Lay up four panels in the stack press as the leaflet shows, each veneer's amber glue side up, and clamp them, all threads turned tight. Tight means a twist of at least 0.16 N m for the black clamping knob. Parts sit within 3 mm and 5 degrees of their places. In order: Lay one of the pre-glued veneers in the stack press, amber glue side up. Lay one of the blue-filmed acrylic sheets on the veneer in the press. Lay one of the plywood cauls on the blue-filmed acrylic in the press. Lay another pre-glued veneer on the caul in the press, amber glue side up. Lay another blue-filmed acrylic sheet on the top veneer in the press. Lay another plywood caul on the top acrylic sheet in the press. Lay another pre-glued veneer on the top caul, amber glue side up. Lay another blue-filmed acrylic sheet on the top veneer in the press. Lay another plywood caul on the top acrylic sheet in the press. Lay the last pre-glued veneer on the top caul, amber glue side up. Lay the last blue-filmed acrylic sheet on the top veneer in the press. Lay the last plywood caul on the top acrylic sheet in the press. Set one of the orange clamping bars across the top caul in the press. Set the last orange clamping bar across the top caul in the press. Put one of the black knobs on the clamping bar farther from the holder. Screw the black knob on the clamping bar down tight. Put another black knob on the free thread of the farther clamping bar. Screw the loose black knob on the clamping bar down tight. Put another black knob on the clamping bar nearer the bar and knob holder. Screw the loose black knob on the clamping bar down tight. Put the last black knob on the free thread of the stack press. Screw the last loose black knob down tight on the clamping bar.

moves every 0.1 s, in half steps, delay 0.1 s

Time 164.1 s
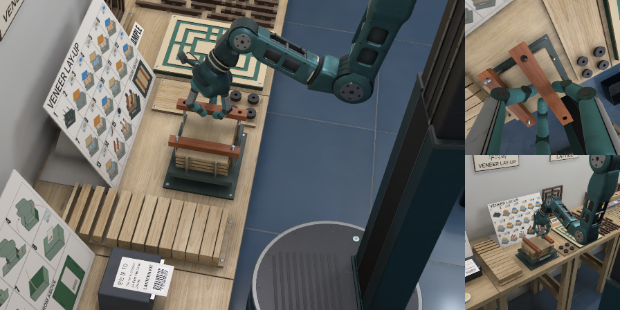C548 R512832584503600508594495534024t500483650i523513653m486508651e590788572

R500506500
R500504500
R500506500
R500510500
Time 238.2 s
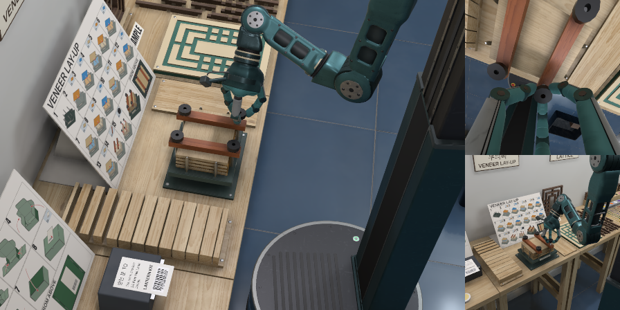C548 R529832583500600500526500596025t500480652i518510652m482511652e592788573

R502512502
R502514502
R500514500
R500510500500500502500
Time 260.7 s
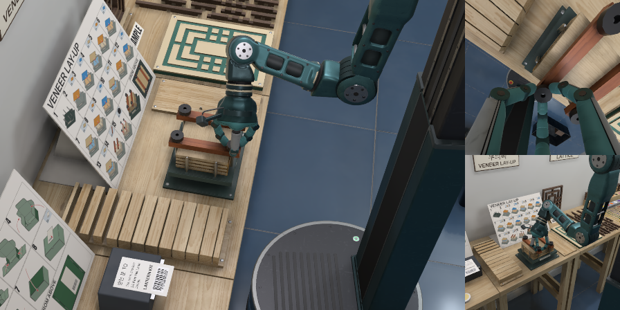C548 R526836561500600500504500600025t500480652i518511652m482511652e592788571

R502500500500552500500t500511495i484491492m515492492
R502500500500558500500t500512495i483491492m518490491
R504500500500562500500m518490491
R504500498500560500500i484491492m518490491
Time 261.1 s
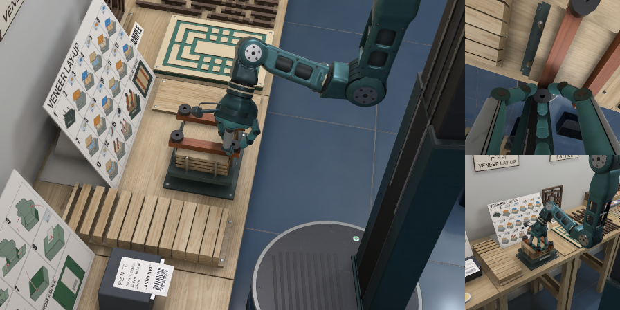C548 R525836562500600501538500593025t500480652i517510652m480511652e597788570

R500500496500558500500t500513494
R498500498500550500500
R498500500500542500500
R500500502500526502500
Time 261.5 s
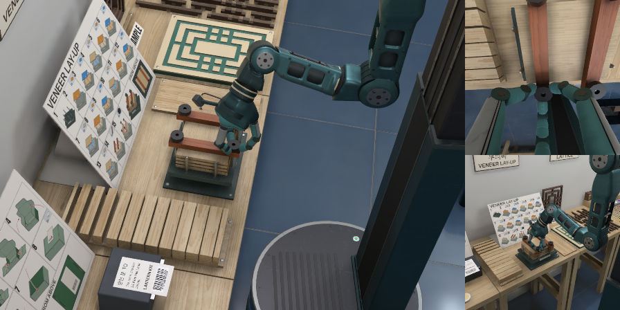C548 R526836561500600500570500571025t500480652i519511653m482510652e603788569

Rt500509496i486492493m512494494
Rt500503499i495497498m504498498
Rt500499500i501500500m501500500
R502500500502502498500i501501500m499500500
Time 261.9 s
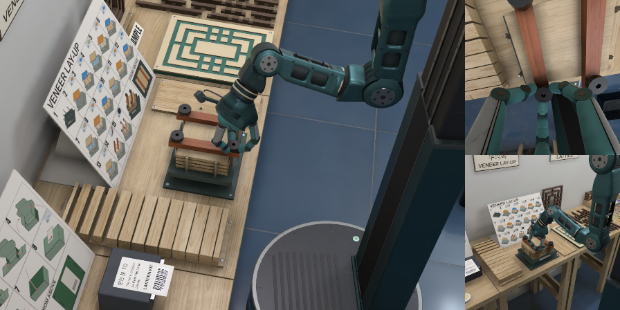C548 R526836561499600500578500563026t500480652i519511653m481511652e605788569

Rt500499500i502501500
R500500502500500500500t500499500i502501500m498501500
Rt500495500i505503500m495503500
Rt500494499i504502499
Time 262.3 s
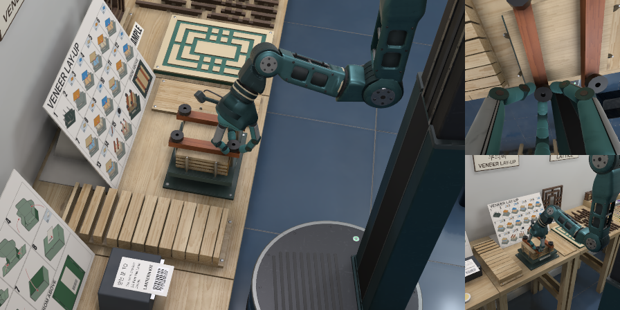C548 R526836562500600501578500563030t500477653i521512653m480511652e605788569

hold
R498498500t500498500
R498490500
R498478500
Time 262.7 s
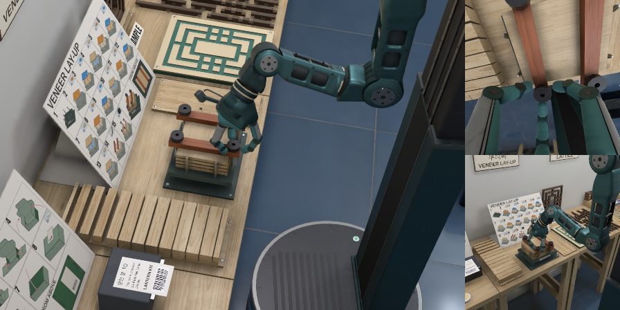C548 R526836562500600500578500563040t500472652i525514652m476514652e605788569

R494460506
R486446512
R474438522
R461440531
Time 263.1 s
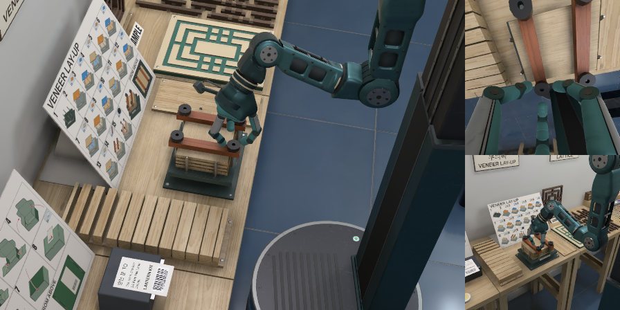C548 R524828563500600500578500563040t500472652i525514652m476514652e602788569

R455448535
R455458535
R465472527
R478484518
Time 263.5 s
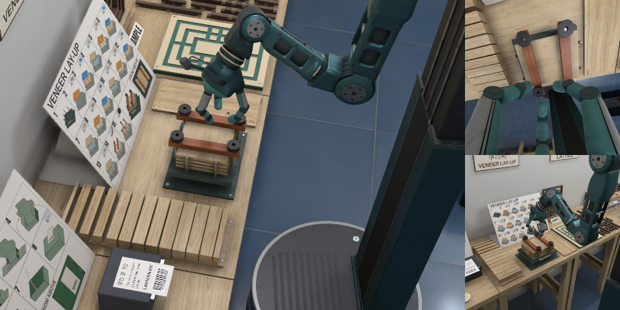C548 R516817570500600500578500562040t500472652i525514652m476514652e589788571

R492492508
R498496502
hold
hold
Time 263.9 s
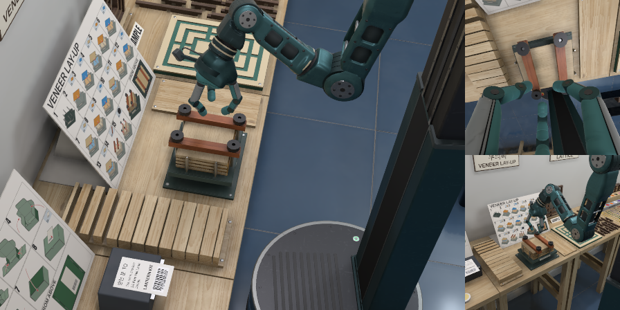C548 R513814572500600500578500562040t500472652i525514652m476514652e584787572

hold
hold
hold
hold
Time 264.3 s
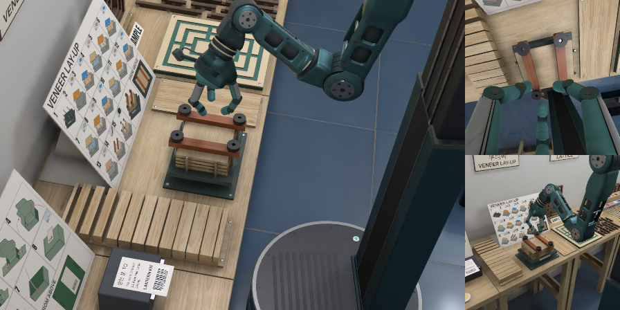C548 R513815572500600500578500562040t500472652i525514652m476514652e584787572

hold
hold
hold
hold
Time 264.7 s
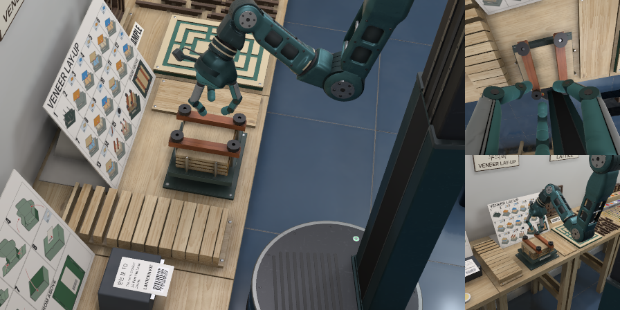C548 R513814572500600500578500562040t500472652i525514652m476514652e584787572

done
